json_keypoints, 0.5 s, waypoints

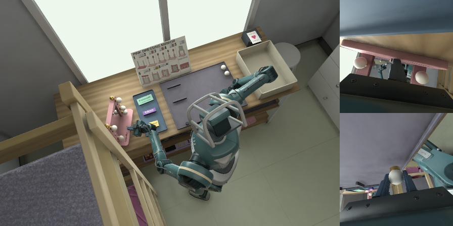R 98 -399 62, 30 64 -71, -91 42 0, 35. L 632 27 37, 84 17 -51, -21 98 -3, 0. Base. Camera -21 467 1800, 22 -35 -91, -90 -43 -6
{"right": {"points": [62.3, -474.9, 147.0, 122.9, -410.1, 61.7, 73.5, -387.0, 61.6]}, "left": {"points": [531.2, 6.4, 98.3, 629.9, 36.6, 36.3, 634.2, 17.0, 36.9]}, "base": [0.0, 0.0, 0.000]}

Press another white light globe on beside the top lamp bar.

{"right": {"points": [127.3, -431.5, 215.8, 175.7, -357.8, 133.7, 156.7, -352.7, 129.5]}, "left": {"points": [531.2, 13.7, 75.5, 624.9, 45.3, 6.8, 629.6, 25.5, 7.0]}, "base": [-0.1, 0.0, 0.000]}
